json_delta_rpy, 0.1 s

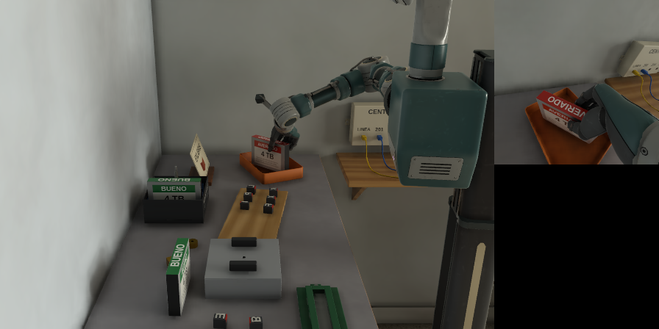R 422 -511 93, 41 -25 -88, -46 -89 4, 20, tips 15 29 124, 20 64 126, 3 63 125, -12 61 122, -28 59 109. Base. Camera 273 1168 690, 13 -92 -37, -99 -14 -1

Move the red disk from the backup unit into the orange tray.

{"arm": {"position": {"x": 0.3, "y": 0.2, "z": -3.1}, "grip": 0.06}}
